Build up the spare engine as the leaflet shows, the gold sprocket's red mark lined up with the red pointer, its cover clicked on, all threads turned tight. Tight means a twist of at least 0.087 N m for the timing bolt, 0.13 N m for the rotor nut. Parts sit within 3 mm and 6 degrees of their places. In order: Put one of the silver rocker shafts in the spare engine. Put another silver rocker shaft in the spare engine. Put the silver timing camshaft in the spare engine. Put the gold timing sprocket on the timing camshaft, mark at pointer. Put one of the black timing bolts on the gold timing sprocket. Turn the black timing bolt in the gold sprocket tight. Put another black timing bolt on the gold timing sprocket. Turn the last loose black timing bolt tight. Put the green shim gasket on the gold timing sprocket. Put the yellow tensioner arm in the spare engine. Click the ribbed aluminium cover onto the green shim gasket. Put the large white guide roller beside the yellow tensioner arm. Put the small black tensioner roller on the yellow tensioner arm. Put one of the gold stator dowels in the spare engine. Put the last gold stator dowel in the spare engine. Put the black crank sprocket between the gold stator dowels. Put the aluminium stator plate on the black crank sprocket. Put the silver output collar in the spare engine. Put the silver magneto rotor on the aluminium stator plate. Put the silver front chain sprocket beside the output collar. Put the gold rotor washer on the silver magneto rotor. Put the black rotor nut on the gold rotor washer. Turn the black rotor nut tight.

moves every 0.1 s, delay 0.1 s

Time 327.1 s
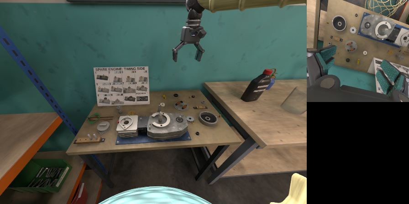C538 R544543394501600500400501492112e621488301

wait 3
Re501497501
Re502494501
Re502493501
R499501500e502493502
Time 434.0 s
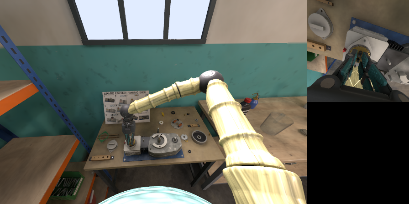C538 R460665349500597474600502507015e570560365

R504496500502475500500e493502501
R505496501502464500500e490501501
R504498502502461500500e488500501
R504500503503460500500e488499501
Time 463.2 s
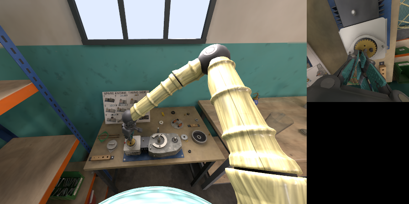C538 R456664356483598512447501415007e559531358

hold
hold
R500500499499500500510
R499500499500500500509
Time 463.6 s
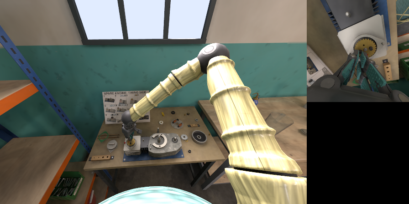C538 R456664356483598512444500417012e559531358

R500500500500500500500
hold
R500500500500497500500
R499499498500484500500
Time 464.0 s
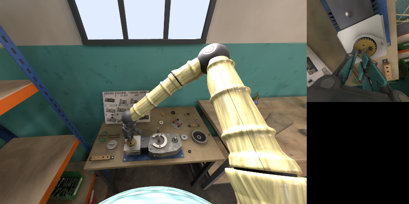C538 R456664356483598511446500416016e559531358

R498499496500469500500e512508502
R498499495500462500500e516514504
R500499494500460500500e516517505
R500499494500460500500e515519506
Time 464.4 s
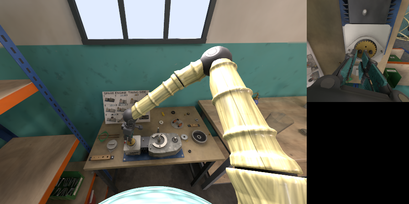C538 R456663353479598501495500400016e564536359

R500500494500460500500e513521506
R501501494500460500500e512523506
R503501495500460500500e511524506
R503500495500459500500e506521505
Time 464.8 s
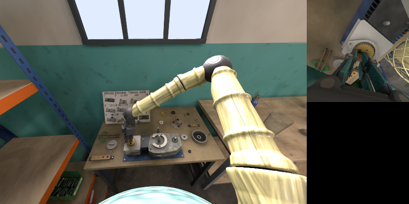C538 R456664351482598489553500415016e570546362

R504500495500456500500e503520505
R505500495500455500500e501518504
R505500497500454500500e497517504
R506500498500452500500e494515504
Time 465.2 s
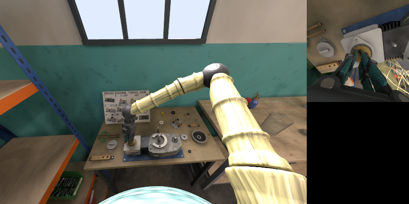C538 R459663349493598480594500466016e570553364

R507500499500450500500e491510503
R507500500501448500500e490509503
R507500501501447500500e487506502
R507501503500445499500e486503502
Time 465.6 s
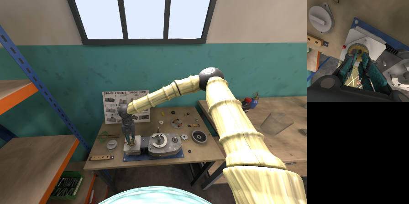C538 R462663350508598481591500542016e567557365

R506501505500445499484e487503502
R503501504500463500500
R501500501500485500500
hold
